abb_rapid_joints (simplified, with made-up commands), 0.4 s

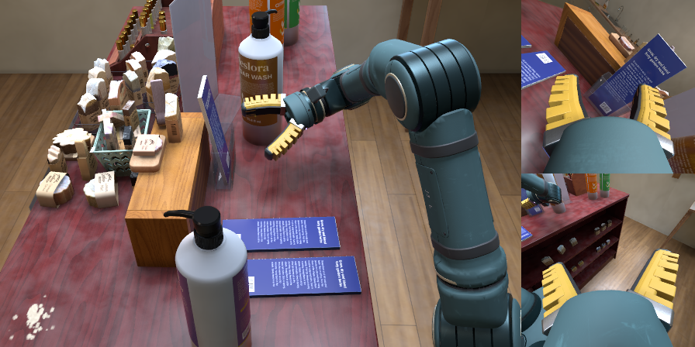R joints -33 -26 -14 130 33 28 104, 385 -93 244, 59 73 -35, 81 -56 19, 87. L joints -6 14 -35 107 -83 95 -21, 332 568 124, -59 78 -21, 64 61 47, 68. Torso joints 176. Camera -420 376 700, 73 18 -66, 23 -97 -2
T_ROB_R: MoveAbsJ [-33.0,-25.9,-13.5,130.3,33.5,28.2,103.8], v10, fine, tool0;
T_ROB_R: g_MoveTo 87.0;
T_ROB_L: MoveAbsJ [-6.3,14.3,-35.4,107.4,-82.6,95.1,-20.6], v10, fine, tool0;
T_ROB_L: g_MoveTo 68.5;
Set_torso [175.7];

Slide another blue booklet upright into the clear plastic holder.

T_ROB_L: MoveAbsJ [-4.9,14.5,-35.7,100.9,-65.3,100.3,-3.3], v80, fine, tool0;
T_ROB_L: g_MoveTo 67.5;
